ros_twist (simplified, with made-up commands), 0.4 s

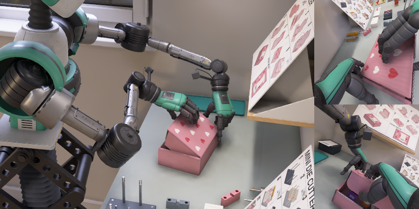R 461 133 914, 41 13 -90, 89 -26 37, 48, tips 15 16 125, 21 78 126, 4 80 125, -13 85 122, -27 77 109. L 557 160 857, -26 5 -96, -42 90 16, 72, tips 15 13 123, 15 -105 124, 6 -43 75, -10 -40 66, -21 -39 60. Base. Camera 369 -1211 1704, 0 88 -48, 100 2 2

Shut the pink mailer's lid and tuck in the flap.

right_twist: {linear: {x: -0.017, y: 0.005, z: -0.023}, angular: {x: -0.14, y: -0.46, z: 0.00}}
right_gripper: {position: 0.028}
right_thumb: {thumb_x: 0.001, thumb_y: 0.007, thumb_z: -0.003}
right_index: {index_x: 0.000, index_y: -0.012, index_z: -0.002}
right_middle: {middle_x: 0.000, middle_y: -0.007, middle_z: 0.000}
right_ring: {ring_x: 0.000, ring_y: -0.003, ring_z: 0.000}
right_little: {little_x: 0.000, little_y: -0.007, little_z: 0.000}
left_twist: {linear: {x: 0.000, y: 0.000, z: 0.000}, angular: {x: 0.00, y: 0.00, z: 0.00}}
left_gripper: {position: 0.071}
left_thumb: {thumb_x: 0.000, thumb_y: 0.000, thumb_z: 0.000}
left_index: {index_x: 0.000, index_y: 0.000, index_z: 0.000}
left_middle: {middle_x: 0.000, middle_y: 0.000, middle_z: 0.000}
left_ring: {ring_x: 0.000, ring_y: 0.000, ring_z: 0.000}
left_little: {little_x: 0.000, little_y: 0.000, little_z: 0.000}
cmd_vel: {linear: {x: 0.000, y: 0.000}, angular: {z: 0.000}}
